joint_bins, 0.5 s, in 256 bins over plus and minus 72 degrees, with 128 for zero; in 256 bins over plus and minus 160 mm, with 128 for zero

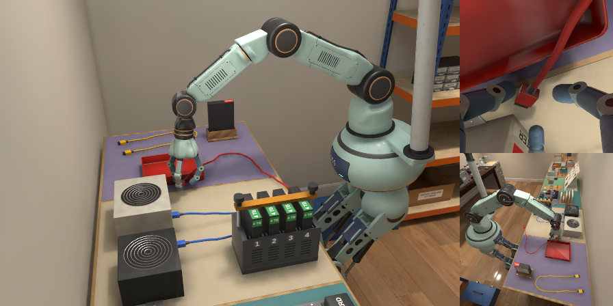R joints -4 47 70 11 48 -131, 621 81 38, 9 16 -98, -61 79 7, 50, tips 0 -32 146, 23 14 145, -34 20 146. Torso joints 239. Base. Camera 693 1175 757, -17 -85 -49, -98 21 -2

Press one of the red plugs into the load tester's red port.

128 126 130 128 129 128 95 128 128 128 129 129 129 128 128 128 128 128 128 128
